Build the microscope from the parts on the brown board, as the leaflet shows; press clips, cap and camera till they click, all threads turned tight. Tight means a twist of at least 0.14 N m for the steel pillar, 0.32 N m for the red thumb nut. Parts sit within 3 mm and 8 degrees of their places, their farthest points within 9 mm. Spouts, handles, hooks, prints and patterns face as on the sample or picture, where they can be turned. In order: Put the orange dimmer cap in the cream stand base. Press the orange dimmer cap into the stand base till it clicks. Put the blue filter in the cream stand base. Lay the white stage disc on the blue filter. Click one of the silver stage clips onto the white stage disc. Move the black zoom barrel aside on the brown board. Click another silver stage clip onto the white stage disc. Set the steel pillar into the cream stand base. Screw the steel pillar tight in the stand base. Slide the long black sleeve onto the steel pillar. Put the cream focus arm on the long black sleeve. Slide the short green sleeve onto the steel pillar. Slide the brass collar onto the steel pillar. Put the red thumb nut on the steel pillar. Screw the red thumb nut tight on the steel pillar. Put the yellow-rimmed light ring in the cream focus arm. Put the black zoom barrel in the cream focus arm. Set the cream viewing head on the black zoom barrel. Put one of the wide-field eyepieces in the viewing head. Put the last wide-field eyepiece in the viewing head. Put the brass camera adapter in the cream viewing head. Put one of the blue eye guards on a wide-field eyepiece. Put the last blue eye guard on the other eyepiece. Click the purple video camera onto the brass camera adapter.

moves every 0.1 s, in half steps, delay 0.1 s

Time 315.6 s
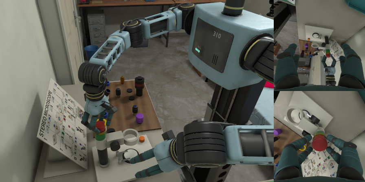C536 R466640386500600500443500418037t519474631i519527631m481527631r481473631e496577457 L516618335475584549411500454112t519566631i519434631m481434631r481566631e606564309

R500500504
hold
Rt500505500i500496500m500496500r500505500
R503498503500504500500
R503498503500506500500t500505500i500496500m500496500
R503498503500508500500t500505500i500496500m500496500r500505500
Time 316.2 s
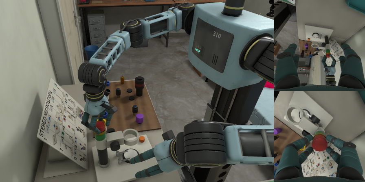C536 R466640386500600500442500419030t519478631i519524631m481524631r481477631e496578457 L516618335475584549411500454112t519566631i519434631m481434631r481566631e606564309

R501498503500510500500t500505500i500496500m500496500r500504500
R501498503500510500500t500505500i500496500m500496500r500504500
R500498504500534500500t500501500i500499500m500499500r500501500
R502500505500578500500t500507497i500490497m500490497r500511496
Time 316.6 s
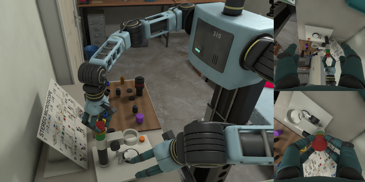C536 R466640386500600500437500422023t519482631i519521631m481522631r481480631e496578457 L516618335475584549411500454112t519566631i519434631m481434631r481566631e606564309

R502500505500620500500t500513494i500481492m500480492r500520492e503508499
R501498503500644500500t500517493i500475489m500474489r500525489
R501496503499652502500t500515494m500476490r500522490
R502496505499652502500m500478490
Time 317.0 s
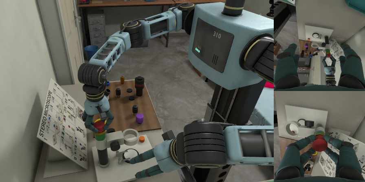C536 R466640386501600500403501477018t519484630i519518630m481518630r481483630e496579457 L516618335475584549411500454112t519566631i519434631m481434631r481566631e606564309

R502496505499652502500t499514494m500479491r500522490
R502496505500654500500
R502496505500654500500
R502496505500654500500
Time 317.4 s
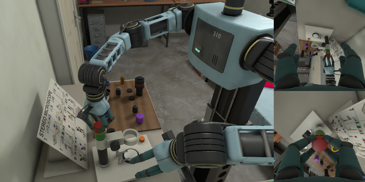C536 R466640386500600500421500562018t519484630i519518630m481518630r481483630e496579457 L516618335475584549411500454112t519566631i519434631m481434631r481566631e606564309

R502496505499654502500
R502496505499654502500e504510495
R504496506499654502500
R504496506500652500500
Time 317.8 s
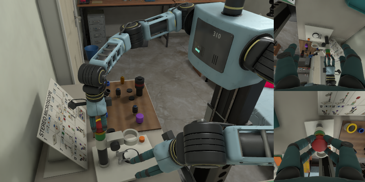C536 R466640386500600500499500600018t519484630i519518630m481518630r481483630e496581457 L516618335475584549411500454112t519566631i519434631m481434631r481566631e606564309

R504496506500652500500
R504496506500652500500
R504496506500654500500
R504496506500654500500
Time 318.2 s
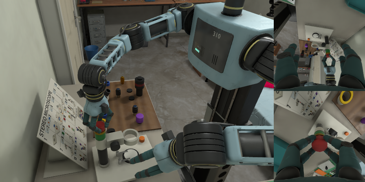C536 R466640386500600500577500564017t519484630i519517630m481518630r481483630e497582457 L516618335475584549411500454112t519566631i519434631m481434631r481566631e606564309

R505496504500654500500
R505496504500654500500
R505496504500652500500
R505496504500652500500
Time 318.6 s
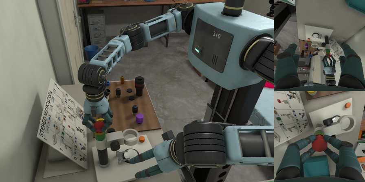C536 R466641386500600500598500480017t519484630i519518630m481518630r481483630e497583457 L516618335475584549411500454112t519566631i519434631m481434631r481566631e606564309

R505496504500654500500
R503496503500654500500
R503496503500642500500e508512490
R503496503500622500500
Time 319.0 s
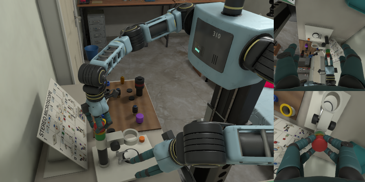C536 R466641386500600500546500411017t519484630i519518630m481518630r481483630e497584457 L516618335475584549411500454112t519566631i519434631m481434631r481566631e606564309

R503496503500588500500
hold
R503496503500520500500
hold
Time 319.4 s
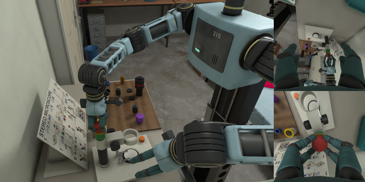C536 R466641386500600500500500400017t519484630i519518630m481518630r481483630e498585456 L516618335475584549411500454112t519566631i519434631m481434631r481566631e606564309

hold
hold
R503496503500496500500t500511496i500484493m500484493r500517493
R503496503500490500500t500504499i500494498m500494498r500506498
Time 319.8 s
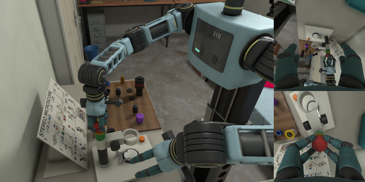C536 R466641386500600500499500400018t519484630i519518630m481518630r481483630e498585456 L516618335475584549411500454112t519566631i519434631m481434631r481566631e606564309

R503496503500478500500t500499500i500501500m500501500r500499500
R503496503498460499500t500497500i500503500m500503500r500497500
R503496503499424497500t500495500i500504500m500505500r500496500
R503496503501388498500t499492500i500507500m500508500r500493500
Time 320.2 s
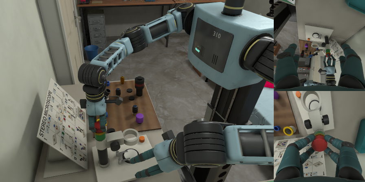C536 R466640386500600500520500402024t519481630i519521630m481521630r481480630e498585456 L516618335475584549411500454112t519566631i519434631m481434631r481566631e606564309

R503496503500364500500t499491501i500508501m500509501r500493501
R502498505500354500500i500504501m500505501
R500500504500352500500t500498501m500501501r500498501
R500500504500350500500
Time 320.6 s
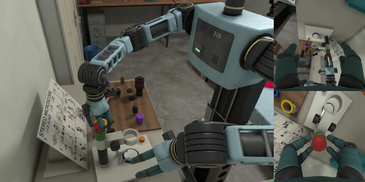C536 R466640386501600501585500448039t519472631i519527631m481528631r481473631e497583456 L516618335475584549411500454112t519566631i519434631m481434631r481566631e606564309

R501498503500350500500t500501500
R503498503500350500500m500499500
R503498503500350500500
R502498505500350500500
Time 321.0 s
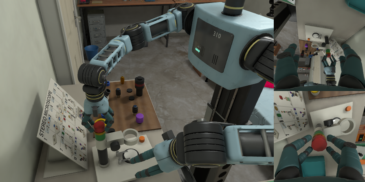C536 R466640386500600501595500532038t519473631i519527631m481527631r481473632e497582456 L516618335475584549411500454112t519566631i519434631m481434631r481566631e606564309

R502498505498350499500
R500498504498352499500
R501498503500352500500
R503498503500352500500
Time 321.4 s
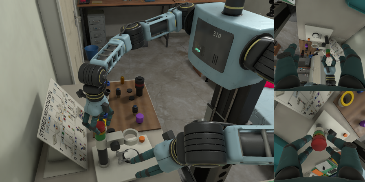C536 R466640386500600500537500593038t519473631i519527631m481527631r481473632e497580457 L516618335475584549411500454112t519566631i519434631m481434631r481566631e606564309

R503498503500350500500
R502500505500350500500
R500498504500350500500
R501498503498350499500
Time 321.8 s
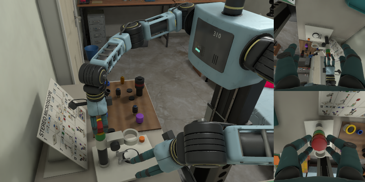C536 R466640386499600500453499588038t519473631i519527631m481527631r481473632e496579457 L516618335475584549411500454112t519566631i519434631m481434631r481566631e606564309

R501498503498350499500
R503500503500350500500
R502498505500350500500
R502498505500350500500
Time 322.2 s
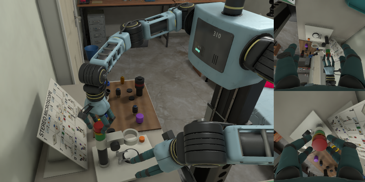C536 R466640386499600500402500520038t519473631i519527631m481527631r481473632e496579457 L516618335475584549411500454112t519566631i519434631m481434631r481566631e606564309

R500498504500352500500
R501500503500354500500
R501498503500368500500
R501498503500388500500
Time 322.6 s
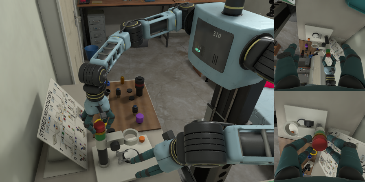C536 R466640386500600500420500440038t519473631i519527631m481527631r481473632e496578457 L516618335475584549411500454112t519566631i519434631m481434631r481566631e606564309

R503498503500428500500
hold
R503498503500488500500
hold
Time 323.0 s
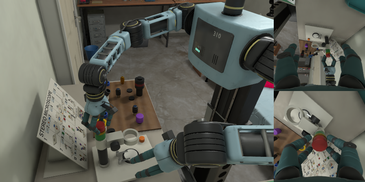C536 R466640386500600500443500418038t519473631i519527631m481527631r481473632e496578457 L516618335475584549411500454112t519566631i519434631m481434631r481566631e606564309

R500498504
hold
R500500504500502500500t500505500i500495500m500495500r500506500
R503500503500504500500
R503498503500508500500t500505500i500495500m500495500r500506500
R503498503500508500500t500505500i500495500m500495500r500506500
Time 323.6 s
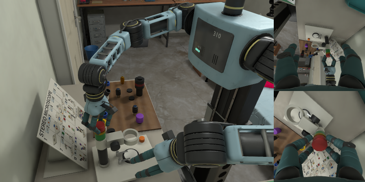C536 R466640386500600500442500419030t519477631i519523631m481523631r481478632e496578457 L516618335475584549411500454112t519566631i519434631m481434631r481566631e606564309

R501498503500510500500t500505500i500495500m500495500r500506500
R502498505498510499500t500505500i500495500m500499500r500506500
R502498505498534499500t500503499i500496499m500495499r500506498
R502498505500578500500t500509497i500486495m500485495r500515494
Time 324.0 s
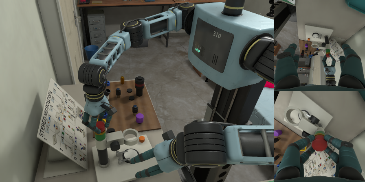C536 R466640386500600500437500422023t519482632i519520632m481522632r481482632e496578457 L516618335475584549411500454112t519566631i519434631m481434631r481566631e606564309

R501500503500620500500t500514494i500477490m500475489r500523489
R501498503500644500500t500512495i500480491m500479491r500519491e505512493
R501496503500650500500t500512495i500479491m500479491r500521491
R502496505500652500500t500513494i500477490m500477490r500523489
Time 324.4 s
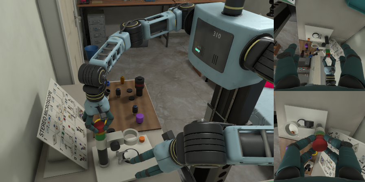C536 R466641386500600500403500478018t519484630i519518630m481518631r481484631e496579457 L516618335475584549411500454112t519566631i519434631m481434631r481566631e606564309

R502496505500654500500t500514494i500476489m500476489r500525488
R502496505499654502500
R502496505499654502500
R502496505499654502500
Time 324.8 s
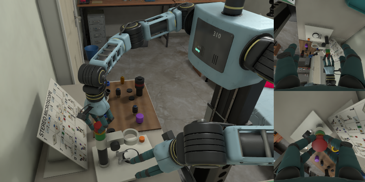C536 R466641386500600500421500562017t519484630i519517630m481517630r481484631e496580457 L516618335475584549411500454112t519566631i519434631m481434631r481566631e606564309

R502496505500654500500
R502496505500654500500
R502496505500654500500
R504496506500654500500
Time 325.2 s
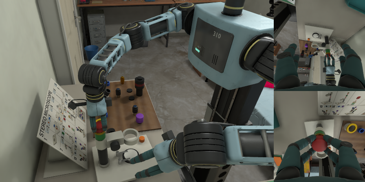C536 R466641386500600500499500600017t519484630i519517630m481517630r481484631e497581457 L516618335475584549411500454112t519566631i519434631m481434631r481566631e606564309

R504496506500652500500
R504496506500652500500
R504496506502652501500
R504496506502654501500
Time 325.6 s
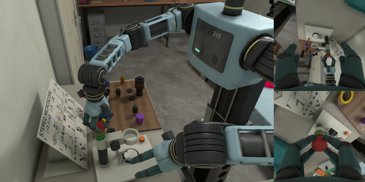C536 R466641386500600500577500564017t519484630i519517630m481517630r481484631e497582457 L515618335475584549411500454112t519566631i519434631m481434631r481566631e606564309

R505496504502654501500
R505496504500654500500
R505496504500654500500
R504496506500654500500
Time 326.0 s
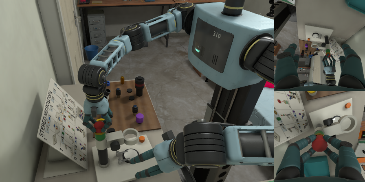C536 R466641386500600500598500480017t519484630i519517630m481517630r481484631e497582457 L516618335475584549411500454112t519566631i519434631m481434631r481566631e606564309

R505496504500654500500e507512492
R505496504500654500500
R505496504500642500500
R503496503500620500500
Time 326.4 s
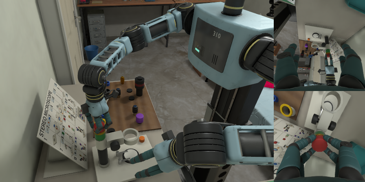C536 R466641386500600500546500411017t519484630i519517630m481517630r481484631e498584457 L516618335475584549411500454112t519566631i519434631m481434631r481566631e606564309

R503496503500586500500
R503496503500550500500
hold
hold
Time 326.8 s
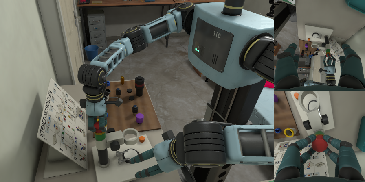C536 R466641386500600500500500400017t519484630i519517630m481517630r481484631e498585456 L516618335475584549411500454112t519566631i519434631m481434631r481566631e606564309

hold
R503498503500500500500
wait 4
R503498503500496500500t499509496i501483493m501483493r501518492
R503498503500490500500t500503499i500495498m500495498r500505498
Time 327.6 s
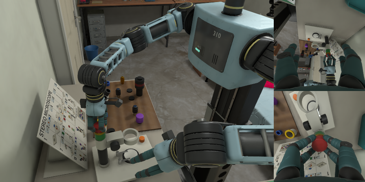C536 R466641386500600501499501400017t519484630i519517630m481517630r481484631e498585456 L516618335475584549411500454112t519566631i519434631m481434631r481566631e606563309

R503498503500478500500t500499500i500501500m500501500r500499500
R502498505500462500500t500497500i500503500m500503500r500497500
R502498505498426499500t500495500i500505500m500505500r500494500
R502498505498390499500t499491500i500508500m500509500r500491500
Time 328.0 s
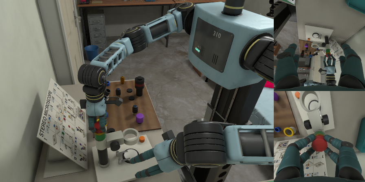C536 R466641386500600501514501401023t520482630i519520631m481519630r481480631e498584456 L516618335475584549411500454112t519566631i519434631m481434631r481566631e606563309

R502498505498364499500t499491501i500508500m500510501
R505498504500352500500i500507500m500511501r500496500
R502498505500350500500t500498501i500501501m500503501
R502500505500350500500t500501500i500499500m500499500
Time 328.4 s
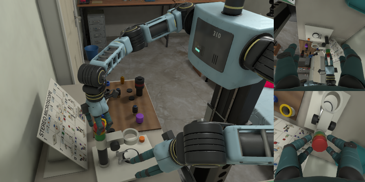C536 R466641386500600500579500439040t519473631i519529631m481529631r481473631e497583457 L516618335475584549411500454112t519566631i519434631m481434631r481566631e606564309

R500500504500350500500
R500498504500358500500i500498500
R501498503500398500500
hold
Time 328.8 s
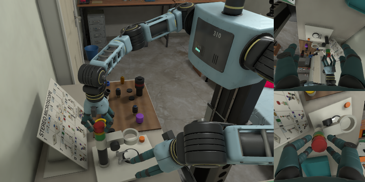C536 R466641386500600500598500519037t519474631i519527631m481527631r481473631e497582457 L516618335475584549411500454112t519566631i519434631m481434631r481566631e606563309

hold
hold
hold
hold
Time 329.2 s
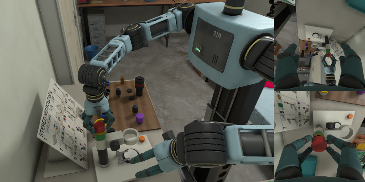C536 R466641386500600501595500533037t519474631i519526631m481527631r481473631e497582457 L516618335475584549411500454112t519566631i519434631m481434631r481566631e606563309

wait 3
R500500504
hold
hold
R503500503
hold
hold
R503498503500502500500t500505500i500495500m500495500r500505500
R501498503498504499500
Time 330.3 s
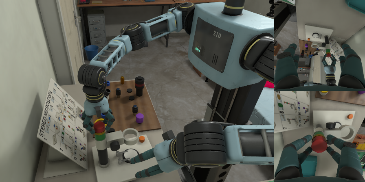C536 R466641386500600501595500533036t519474631i519526631m481527631r481473631e497582457 L516618335475584549411500454112t519566631i519434631m481434631r481566631e606563309

R501498503498508499500t500505500i500495500m500495500r500505500
R500498504500508500500t500505500i500495500m500495500r500505500
R502498505500510500500t500505500i500495500m500495500r500505500
R502498505500510500500t500505500i500495500m500500499r500505500
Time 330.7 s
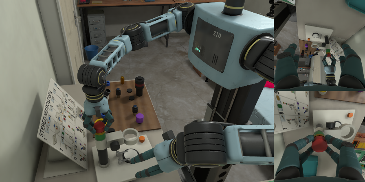C536 R466641386500600500596499529024t519480631i519520631m481522631r481479631e497582457 L516618335475584549411500454112t519566631i519434631m481434631r481566631e606563309

R503500503499522502500t500502499i500496498m500495498r500505498
R503500503499534502500t500508497i500486495m500485495r500514495
R503500503500542500500t500511495i500481492m500479493r500519492
R500498504500546500500i500483493
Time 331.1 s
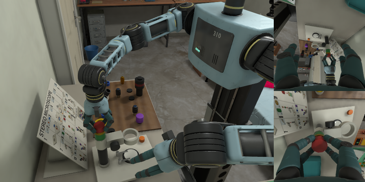C536 R466641386500600500599500515018t519483630i519517630m481520631r481481631e497582457 L516618335475584549411500454112t519566631i519434631m481434631r481566631e606563309

R500498504500548500500t500511495i500482492m500481492r500520491
R500496504499548502500t500512495i500480491m500479491r500523490
R500496504499548502500t500513495i500477489m500476490r500525489
R500496504499548502500
